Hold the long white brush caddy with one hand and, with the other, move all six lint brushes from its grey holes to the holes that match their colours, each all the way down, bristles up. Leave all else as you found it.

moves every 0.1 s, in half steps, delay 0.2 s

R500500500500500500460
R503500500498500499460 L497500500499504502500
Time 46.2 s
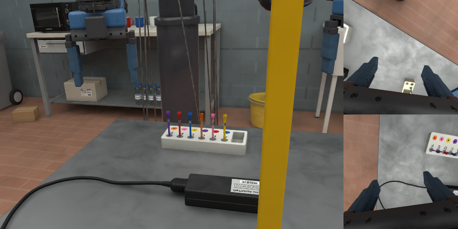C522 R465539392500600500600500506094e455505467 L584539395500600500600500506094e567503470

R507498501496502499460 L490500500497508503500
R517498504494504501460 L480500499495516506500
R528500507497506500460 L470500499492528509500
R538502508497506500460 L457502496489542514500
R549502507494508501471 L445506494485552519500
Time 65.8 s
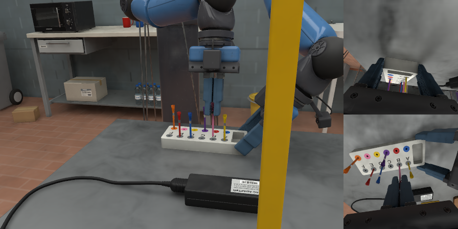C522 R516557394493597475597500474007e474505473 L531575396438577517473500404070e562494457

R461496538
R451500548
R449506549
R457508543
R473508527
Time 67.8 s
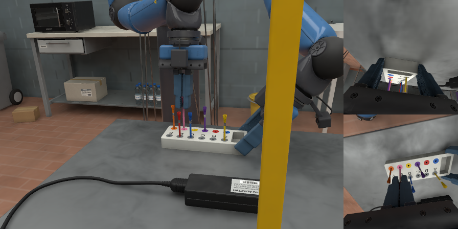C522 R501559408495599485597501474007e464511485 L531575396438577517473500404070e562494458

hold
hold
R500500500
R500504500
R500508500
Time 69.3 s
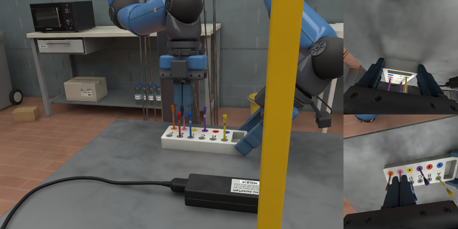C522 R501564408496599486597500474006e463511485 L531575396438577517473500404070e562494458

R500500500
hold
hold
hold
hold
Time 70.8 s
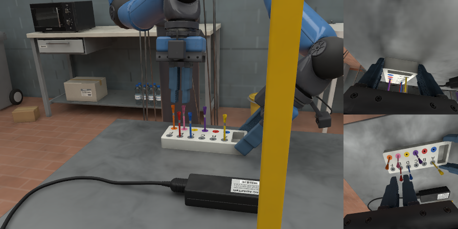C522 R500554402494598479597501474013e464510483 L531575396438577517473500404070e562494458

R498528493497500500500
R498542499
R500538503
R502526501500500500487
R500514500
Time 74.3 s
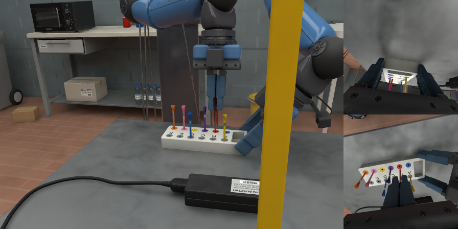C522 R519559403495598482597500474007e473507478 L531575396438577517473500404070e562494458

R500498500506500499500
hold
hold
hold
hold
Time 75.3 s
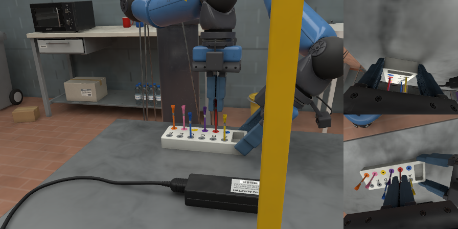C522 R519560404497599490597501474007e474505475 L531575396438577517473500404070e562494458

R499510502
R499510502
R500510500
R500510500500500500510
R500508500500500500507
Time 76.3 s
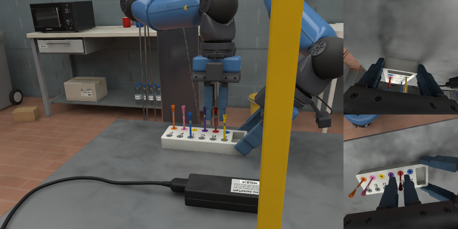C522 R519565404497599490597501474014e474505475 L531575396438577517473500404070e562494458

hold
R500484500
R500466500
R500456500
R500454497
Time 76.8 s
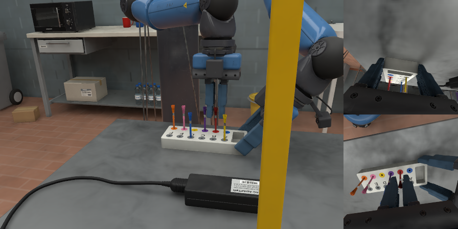C522 R519562404497599490597501474014e474505475 L531575396438577517473500404070e562494458

R504466483493500502500
R509482466487500503500
R511496455483500504500
R512504450483500504500
R508508465487500503500
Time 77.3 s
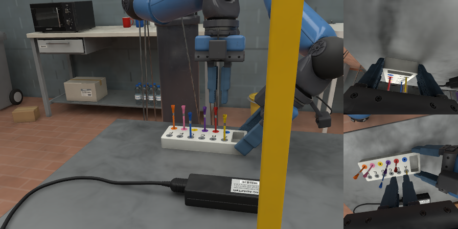C522 R520554399495598483597500474014e475504473 L531575396438577517473500404070e562494458

R505512481493500502500
R502530494496500502500
R498542499
R499538502
R500526500500500500486
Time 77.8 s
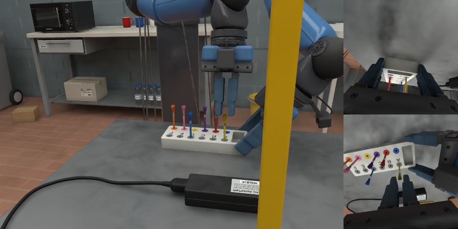C522 R522559392493597475597501474014e478502470 L531575396438577517473500404070e562494458

R500512500
R500504500
hold
hold
hold
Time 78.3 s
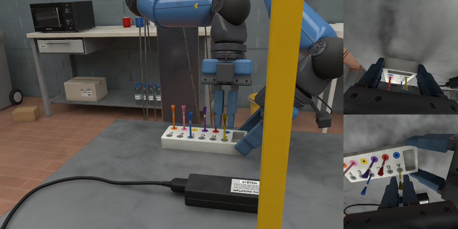C522 R522564392492597475597501474008e478502470 L531575396438577517473500404070e562494458

hold
hold
R500484500
R500466500
R499456502
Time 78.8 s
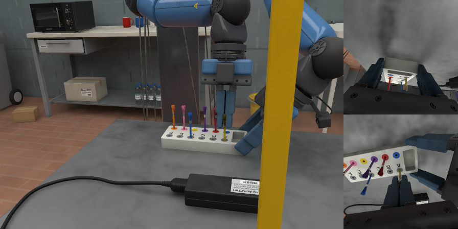C522 R522564392492597475597501474007e478502470 L531575396438577517473500404070e562494458

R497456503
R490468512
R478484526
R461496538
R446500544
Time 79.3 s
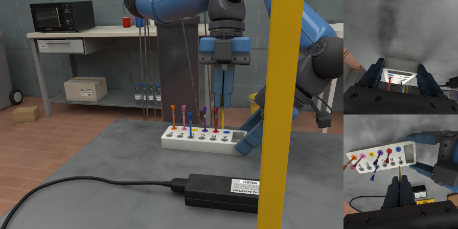C522 R520554394493597475597501474007e477503472 L531575396438577517473500404070e562494458

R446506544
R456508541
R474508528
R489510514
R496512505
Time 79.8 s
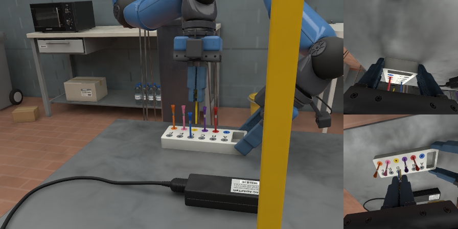C522 R508555405493597475597500474007e467510484 L531575396438577517473500404070e562494457

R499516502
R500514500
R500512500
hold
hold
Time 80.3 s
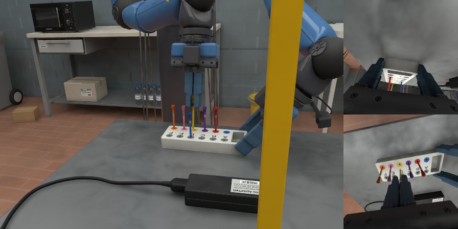C522 R507558406492597475597501474007e466511486 L531575396438577517473500404070e562494458

hold
R502500501508500496500
R502500504515500494500
R502500504518500494500
R502500504517500496500
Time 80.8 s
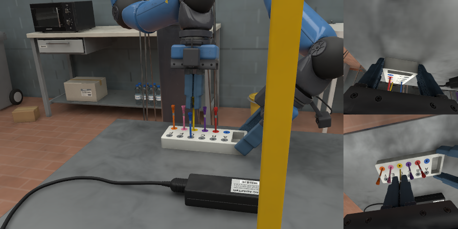C522 R507559406494598479597500474007e466511485 L531575396438577517473500404070e562494458

R502500501511500499500
R500500500506500499500
hold
hold
hold
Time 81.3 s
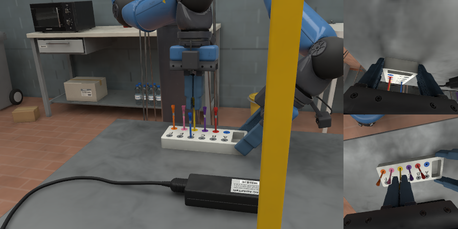C522 R507559407497599490597501474007e467509481 L531575396438577517473500404070e562494458

hold
R502502501
R500506503
R499508502
R500510500
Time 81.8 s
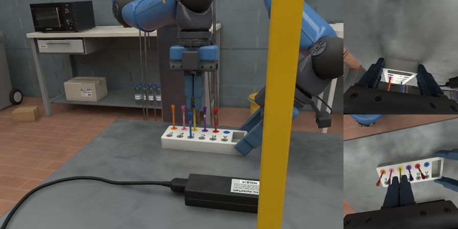C522 R507560407497599490597501474007e467509480 L531575396438577517473500404070e562494458

R500510500
R500510500
R500512500
R500512500
R500510500500500500510
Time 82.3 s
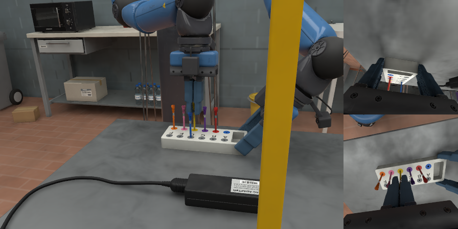C522 R507563407497599490597501474007e467509481 L531575396438577517473500404070e562494458

R500506500500500500507
R500504500
hold
hold
hold
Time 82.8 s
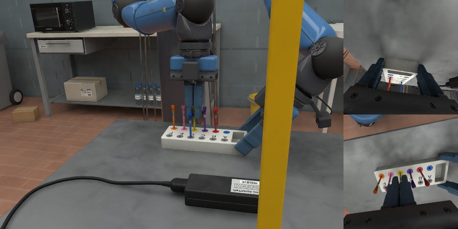C522 R507565407497599490597501474011e467509481 L531575396438577517473500404070e562494458

hold
hold
R500484500
R500466500
R500454500
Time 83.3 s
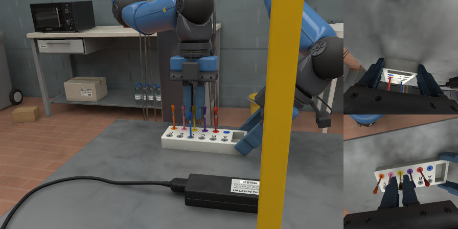C522 R507564407497599490597501474014e467509481 L531575396438577517473500404070e562494458

R498454499497500500500
R497466485493500502500
R493484471489500504500
R489496460485500503500
R487504459483500504500
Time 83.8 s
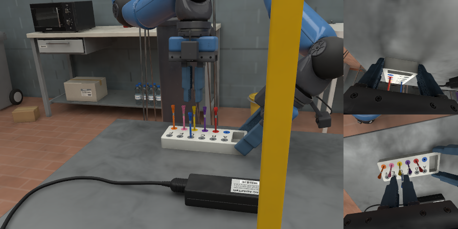C522 R507554405496599486597500474014e467509480 L531575396438577517473500404070e562494457

R491508470488500505500
R496512483493500502500
R497528495
R498544499
R502540501
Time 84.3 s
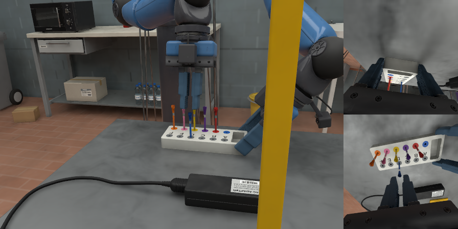C522 R505556397493597475597500474014e468509479 L531575396438577517473500404070e562494458

R502526501500500500486
R499512502
R500504500
hold
hold
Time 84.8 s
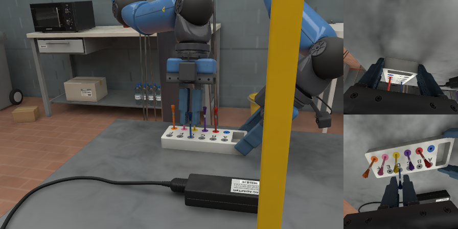C522 R504564397493597476596501474008e467509479 L531575396438577517473500404070e562494458

hold
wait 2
R499484502
R499468502
R500458500
R503454500
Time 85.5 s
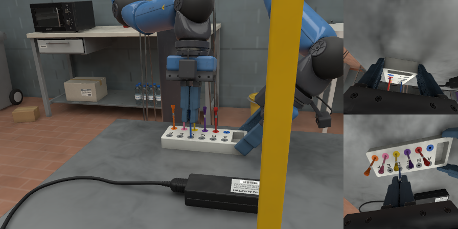C522 R504562397493597475597500474007e467509480 L531575396438577517473500404070e562494458

R516466506
R532484511
R552494512
R569500510
R569504510
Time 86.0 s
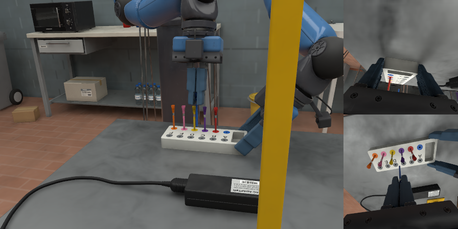C522 R509554398493597476596501474007e469508479 L531575396438577517473500404070e562494457

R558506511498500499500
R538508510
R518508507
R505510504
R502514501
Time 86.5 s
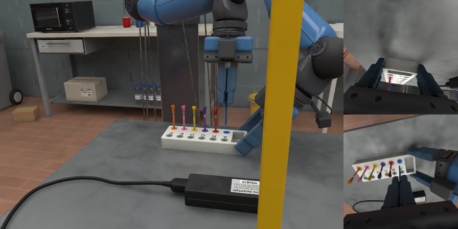C522 R524555401493597475596500474006e477505477 L531575396438577517473500404070e562494458

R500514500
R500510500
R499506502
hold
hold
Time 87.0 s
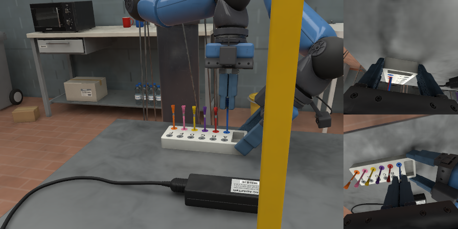C522 R525558401493597475596500474006e477505477 L531575396438577517473500404070e562494458

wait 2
R500500503
hold
R500502503
R499506502
R500508500
R500510500
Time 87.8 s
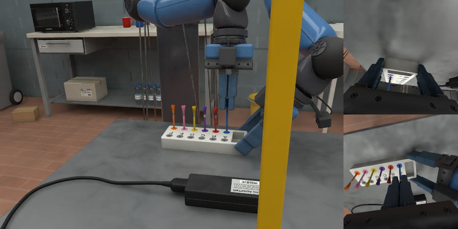C522 R525559402493597475596500474006e477505477 L531575396438577517473500404070e562494457

R500510500
R500512500
R500510500
R500510500
R500510500500500500510
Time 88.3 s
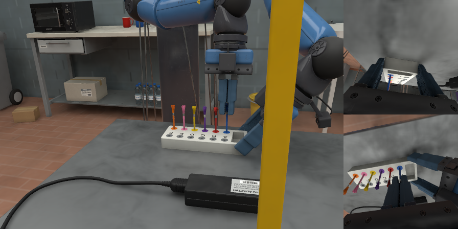C522 R524562402493597475596500474006e477505477 L531575396438577517473500404070e562494458

R500508500500500500507
R500504500
hold
hold
hold
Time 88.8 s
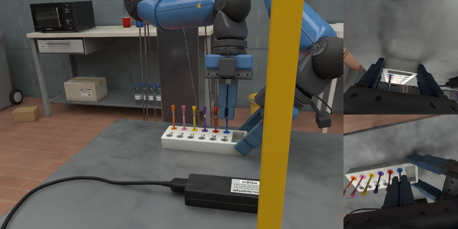C522 R524564402493597475596500474006e477505477 L531575396438577517473500404070e562494458

hold
hold
hold
R500486500 L500500500500500500524
R500472500
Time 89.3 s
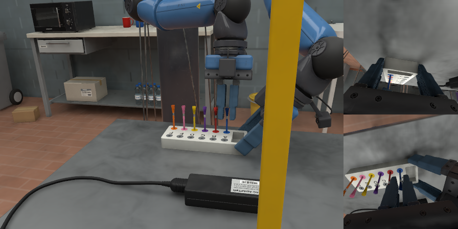C522 R524564402493597475596500474013e477505477 L531575396438577517473500404070e562494458

R500462500
R499456502
R498454506
R493456512
R482462516
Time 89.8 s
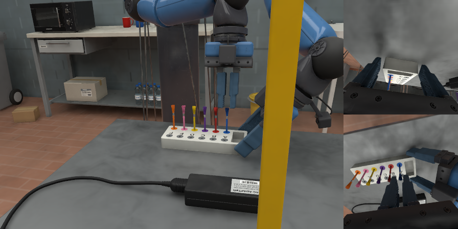C522 R524556402493597475596500474013e477505477 L531576396439577517473500404089e562494457

R472470516 L502498501
R466478516 L508488499
R465484515 L517476496
R466492513 L526462493
R470496509 L533450491
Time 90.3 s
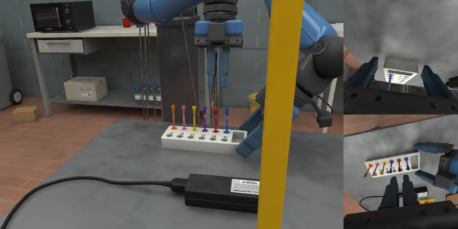C522 R519547406493597475596500474013e473508481 L532575396438577517473500404094e562495458

R476498507 L532448493
R486498504 L526452493
R493500502 L517466496
L508478496
L504490498
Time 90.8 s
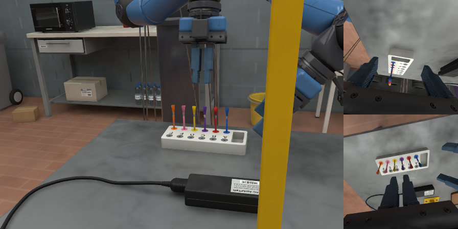C522 R512545408493597475596500474013e469510484 L540562394439577516474500404094e565497461

hold
hold
hold
hold
hold
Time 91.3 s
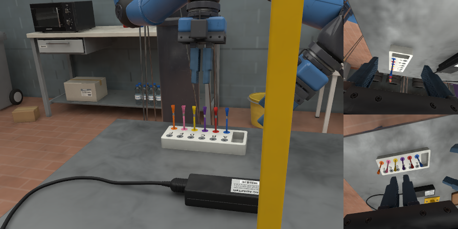C522 R511546408493597475596500474013e468510484 L541560393439577517473500404094e566496461

hold
hold
hold
hold
hold
